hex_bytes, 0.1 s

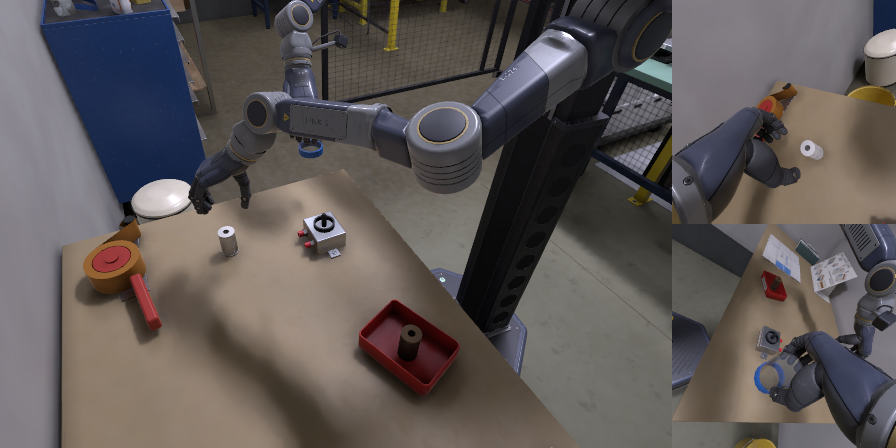R -58 498 865, 1 100 0, 15 0 -99, 48, tips 14 18 124, 22 81 126, 3 80 125, -12 73 122, -27 75 109. L -217 538 655, 1 100 0, 100 -1 -5, 56, tips 15 -11 125, 21 -83 125, 4 -83 125, -12 -83 122, -27 -86 109. Base. Camera 1471, 0 67 74, 100 -1 0

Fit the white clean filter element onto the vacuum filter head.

800800800800800800A8180080080080080080080080080080080080080080080082F7BB8AD8037FF83B687800800800800800800800800800800800800800800800800800800
